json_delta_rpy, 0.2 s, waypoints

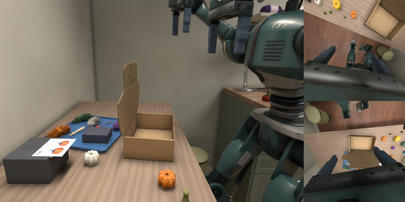R 410 -74 417, 0 0 -100, 0 100 0, 110. L 377 176 351, 0 0 -100, 0 -100 0, 110. Base. Camera 636 605 337, -18 -95 -26, -98 18 2

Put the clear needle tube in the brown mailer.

{"right": {"position": {"x": -0.2, "y": -0.1, "z": 0.0}}, "left": {"position": {"x": -0.1, "y": 0.0, "z": 0.2}}, "base": {"forward": 46.9, "left": -21.3, "turn_left": 4.9}}
